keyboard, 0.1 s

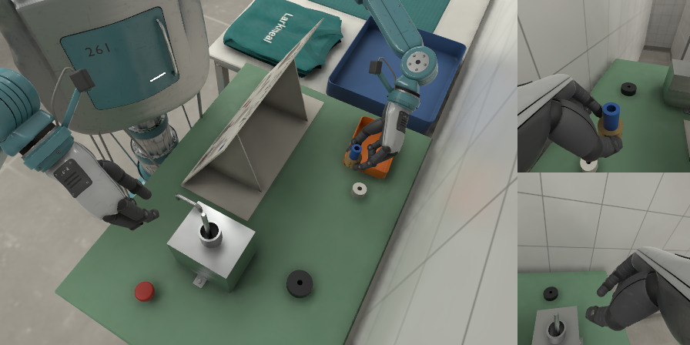R -167 513 259, 42 88 21, 45 0 -89, 10, tips 16 29 125, 15 65 125, 6 44 74. L 204 702 463, -64 76 -11, -18 -1 98, 15, tips 15 -26 124, 15 -67 125, 6 -45 63. Base. Camera 840, 0 85 52, 100 1 0

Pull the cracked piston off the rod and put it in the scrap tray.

R> x1 L> d13 f7 w17 q1 x15
